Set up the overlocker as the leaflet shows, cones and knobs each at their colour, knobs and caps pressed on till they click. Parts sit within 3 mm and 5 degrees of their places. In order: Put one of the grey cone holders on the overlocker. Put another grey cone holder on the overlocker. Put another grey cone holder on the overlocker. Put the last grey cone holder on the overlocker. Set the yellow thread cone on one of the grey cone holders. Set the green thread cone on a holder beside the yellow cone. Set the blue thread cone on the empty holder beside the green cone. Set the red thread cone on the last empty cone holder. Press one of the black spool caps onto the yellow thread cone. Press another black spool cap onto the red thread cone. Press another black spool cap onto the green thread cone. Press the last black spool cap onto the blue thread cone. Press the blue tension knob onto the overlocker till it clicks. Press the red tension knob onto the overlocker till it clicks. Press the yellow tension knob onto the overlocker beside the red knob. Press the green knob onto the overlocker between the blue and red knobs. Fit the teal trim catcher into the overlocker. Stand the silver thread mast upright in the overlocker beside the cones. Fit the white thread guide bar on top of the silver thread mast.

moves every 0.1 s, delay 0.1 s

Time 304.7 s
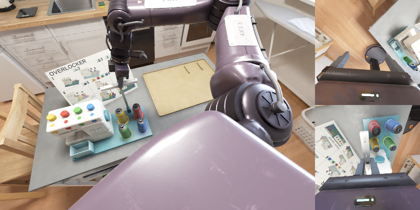C558 R453611352476597492532500405017e543534350 L355582243503600497549501587110e399498184 E456557

R501508499
R501506499500500500513
R501503499
hold
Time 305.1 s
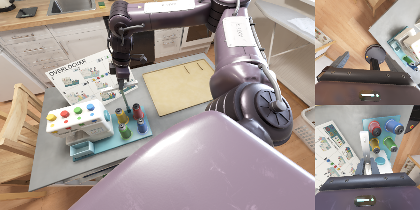C558 R453615352476597492532500405017e543535350 L355582243503600497549501587110e399498184 E456557

hold
hold
hold
hold
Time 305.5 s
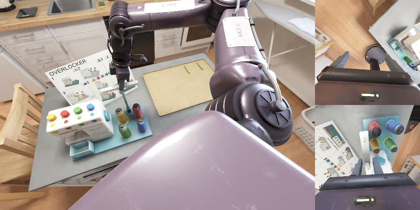C558 R453615352476597492532500405030e543536350 L355582243503600497549501587110e399498184 E456557

hold
R501489500
R501478499
R503468497
R508464493500499500540e505482495
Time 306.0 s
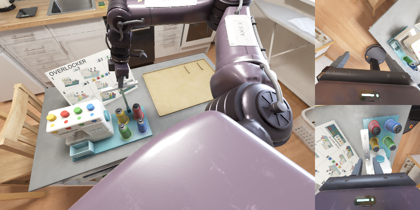C558 R453609352476597492532500405030e543534350 L355582243503600497549501587110e399498184 E456557

R520472482500499500540e518482493
R532484470500500500540e529491492
R538492465500500500540e534501492
R539495464500500500540e532507491
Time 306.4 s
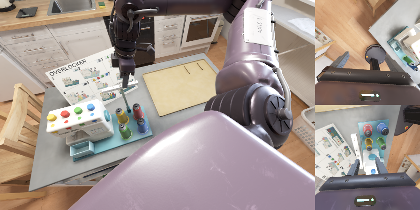C557 R463598343475597492532500405054e552528347 L355582243503600497549501587110e399498184 E456557

R538496465499500500540
R535497467499500500534
R528498474
R519498482500500499500
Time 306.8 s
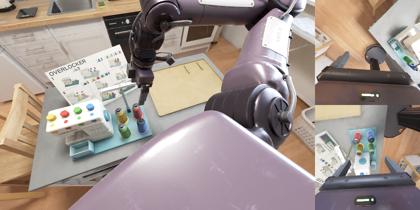C557 R478597328475596492532500405110e567533343 L355582243503600497549501587110e398498185 E456557

R510499490
hold
hold
hold
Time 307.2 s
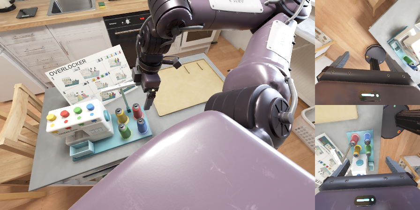C557 R481596325475597492532500405110e571535341 L355582243503600497549501587110e398498185 E456557

hold
hold
hold
R501499499
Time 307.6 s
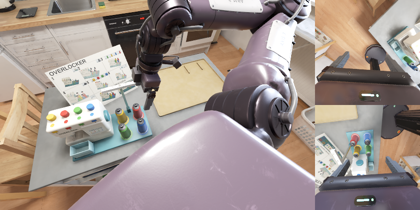C557 R481596325476597492532500405110e571535341 L355582243503600497549501587110e398498185 E456557

hold
hold
hold
hold
